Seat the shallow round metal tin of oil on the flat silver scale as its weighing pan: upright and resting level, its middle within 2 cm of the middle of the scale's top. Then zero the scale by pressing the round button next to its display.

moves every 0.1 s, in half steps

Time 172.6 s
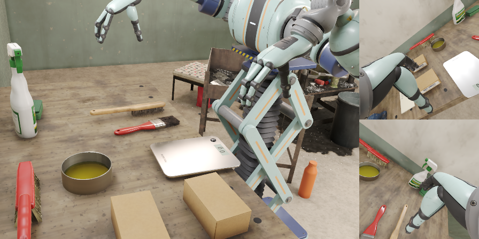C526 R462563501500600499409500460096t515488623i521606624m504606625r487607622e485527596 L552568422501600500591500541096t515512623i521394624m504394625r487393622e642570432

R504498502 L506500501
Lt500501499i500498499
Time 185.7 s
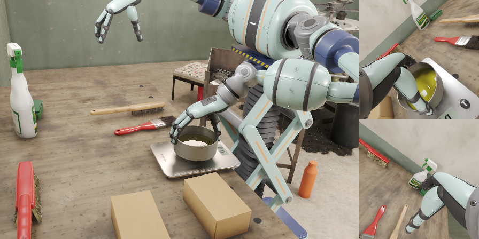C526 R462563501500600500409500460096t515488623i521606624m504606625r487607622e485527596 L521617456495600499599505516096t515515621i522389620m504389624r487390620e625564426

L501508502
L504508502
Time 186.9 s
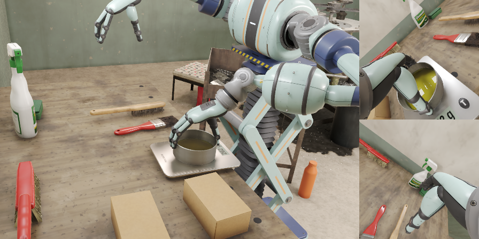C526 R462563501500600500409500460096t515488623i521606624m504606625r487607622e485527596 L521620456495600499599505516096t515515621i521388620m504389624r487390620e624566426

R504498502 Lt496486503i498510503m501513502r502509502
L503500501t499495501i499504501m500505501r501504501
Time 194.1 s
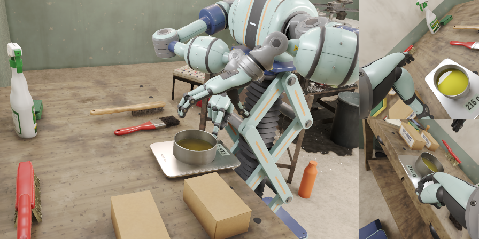C526 R543625490502600502444503417000t533578595i529611621m505540564r490538558e498579567 L529592438495600499599505516096t515536607i522371608m504369608r487369604e639552429

hold
Ri500502498
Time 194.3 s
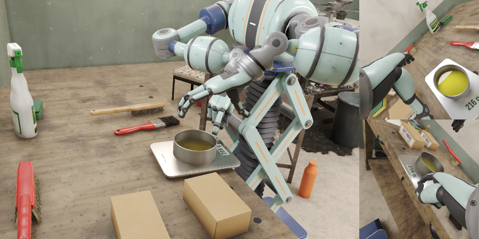C526 R543625490502600502444503417000t533578595i530611619m505540564r490538558e498579567 L529592438495600499599505516096t515536607i522371608m504369608r487369604e639552429

Ri499500501
R503488501
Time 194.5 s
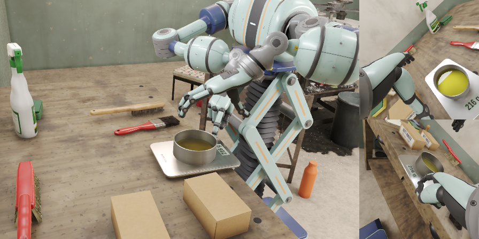C526 R543625490502600502444503417000t533578595i529612619m505540564r490538558e498579567 L529592438495600499599505516096t515536607i522371608m504369608r487369604e639552429

R503474501i500498502
R505452504
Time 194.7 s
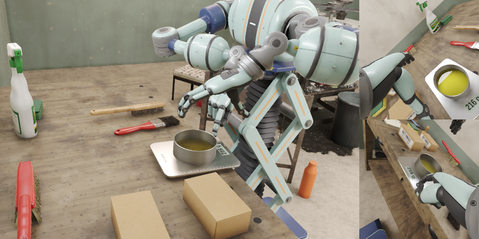C526 R543622490502600502444503417000t533578595i529611620m505540564r490538558e497578567 L529592438495600499599505516096t515536607i522371608m504369608r487369604e639552429

R507434507i500499501
R511416510e485438498
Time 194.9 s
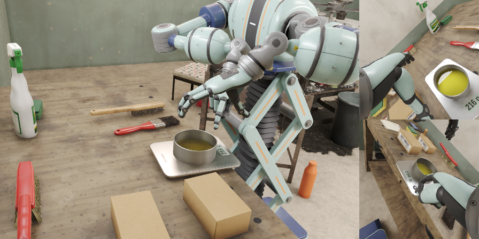C526 R543615491502600502444503417000t533578595i529610621m505540564r490538558e497574566 L529592438495600499599505516096t515536607i522371608m504369608r487369604e639552429

R513406513e480398498
R514408515e484382501
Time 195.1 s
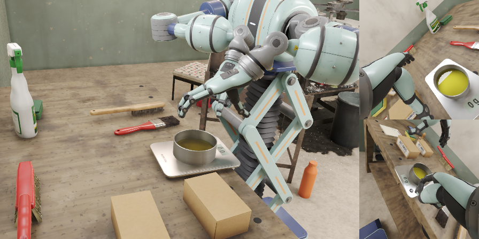C526 R544605492502600502444503417000t533578595i529610621m505540564r490538558e496564565 L529592438495600499599505516096t515536607i522371608m504369608r487369604e639552429

R513418518e489386509
R513438518e492410514
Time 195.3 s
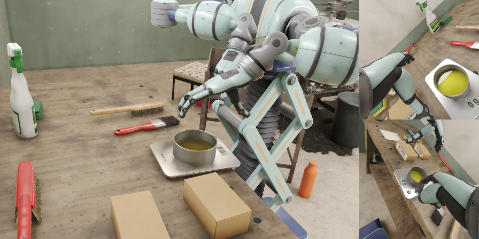C526 R546597494501600502444503417000t533578595i529610621m505540564r490538558e495551564 L529592438495600499599505516096t515536607i522371608m504369608r487369604e639552429

R510456512e493428519
R507476507e495460515
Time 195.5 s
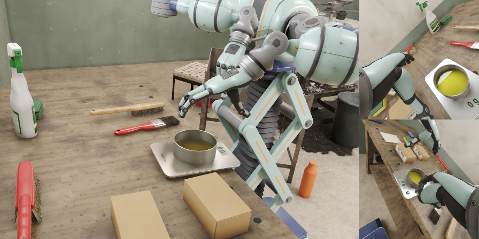C526 R546593495502600502444503417000t533578595i529610621m505540564r490538558e496543565 L529592438495600499599505516096t515536607i522371608m504369608r487369604e639552429

R504490502e491486515
Re490508511
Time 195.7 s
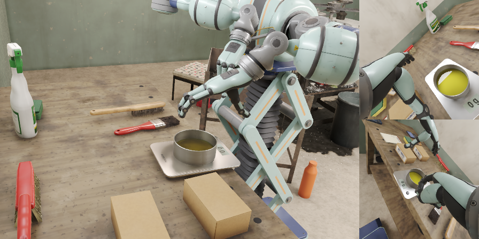C526 R546593495502600503444503417000t533578595i529610621m505540564r490538558e496540565 L529592438495600499599505516096t515536607i522371608m504369608r487369604e639552429

hold
hold
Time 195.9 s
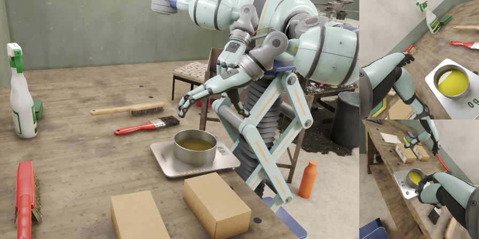C526 R546593495502600503444503417000t533578595i529610621m505540564r490538558e496540565 L529592438495600499599505516096t515536607i522371608m504369608r487369604e639552429

hold
hold
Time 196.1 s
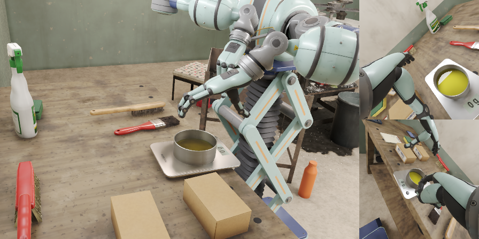C526 R546593495502600503444503417000t533578595i529610621m505540564r490538558e496541565 L529592438495600499599505516096t515536607i522371608m504369608r487369604e639552429

hold
Rt499490511i498499501m500498507r500499502
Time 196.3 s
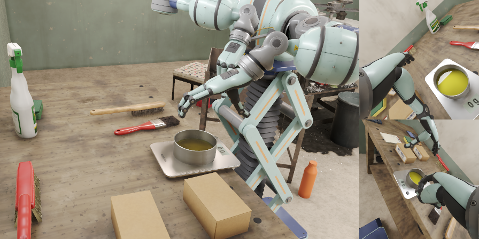C526 R546593495502600503444503417000t533578595i529610621m505540564r490538558e496541565 L529592438495600499599505516096t515536607i522371608m504369608r487369604e639552429

Rt496468525i496498502m500503530r500495516
Rt490433530i494495503m499527553r498515551
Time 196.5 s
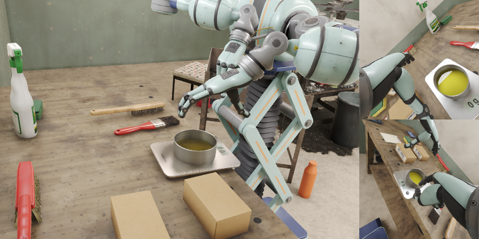C526 R546593495502600503444503417002t531557614i526609623m506539586r491533570e496541565 L529592438495600499599505516096t515536607i522371608m504369608r487369604e639552429

Rt486426517i494496502m499560550r497550560
Rt486446503r497567540
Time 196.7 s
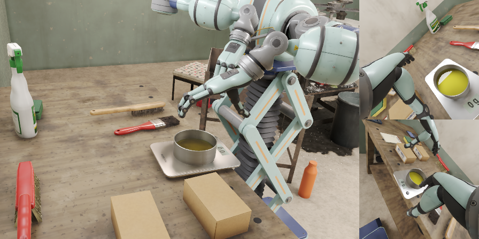C526 R546593495502600503444503417072t521506627i522606624m504581625r488567620e496541565 L529592438495600499599505516096t515536607i522371608m504369608r487369604e639552429

Rt491471496m500532506r499552511
Rm500517499r500524499
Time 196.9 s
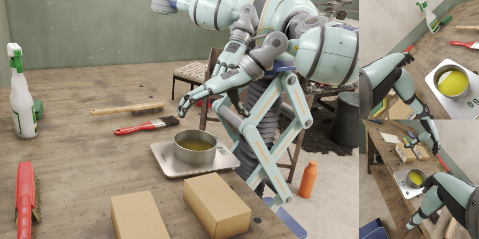C526 R546593495502600503444503417096t516490624i521605624m504598626r487601623e496541565 L529592438495600499599505516096t515536607i522371608m504369608r487369604e639552429

Rr500510498
hold
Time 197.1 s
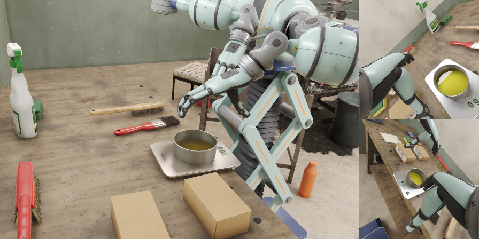C526 R546593495502600503444503417096t515488623i521605624m504606625r487605622e496541565 L529592438495600499599505516096t515536607i522371608m504369608r487369604e639552429

hold
hold
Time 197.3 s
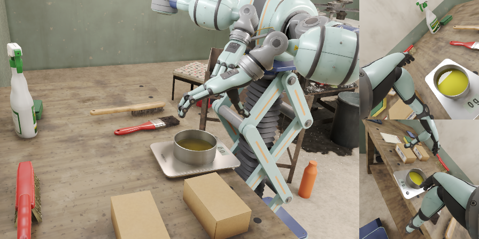C526 R546593495502600503444503417096t515488623i521605624m504606625r487607622e496541565 L529592438495600499599505516096t515536607i522371608m504369608r487369604e639552429

hold
hold
